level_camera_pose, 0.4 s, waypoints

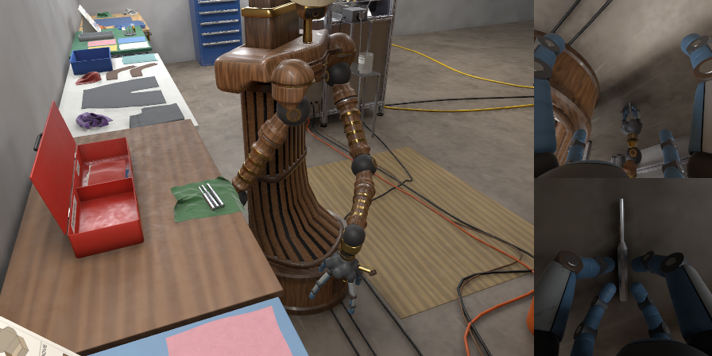R -237 1571 1253, 0 100 0, 85 0 52, 40, tips 0 -30 179, 29 0 179, 0 30 179, -30 0 179. L 235 1188 1136, -17 98 6, 41 12 -90, 195, tips 0 109 179, 110 0 179, 0 -110 179, -110 0 179. Base. Camera 1599, -2 51 86, 100 3 0
R441893563500600500585500552040t500500500i500500500m500500500r500500500 L559797534483598506541512410195t500500500i500500500m500500500r500500500 B500500500

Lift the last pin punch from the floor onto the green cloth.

R443895563500600500585500553038t500501501i499500500m500499500r501500500
